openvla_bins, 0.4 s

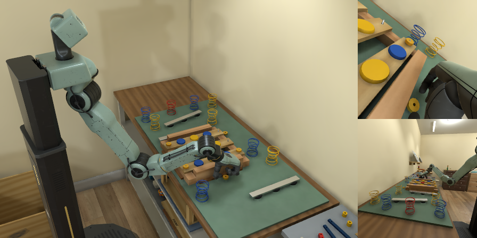R 222 268 1623, 1 85 53, 90 -23 36, 27, tips 22 24 128, 22 89 130, 8 52 90, -13 48 79. Camera 1112, -1 -85 -52

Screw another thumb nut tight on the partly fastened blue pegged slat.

128 135 132 128 128 128 50 129 131 128 129 125 128 128 128 128 128 128 128
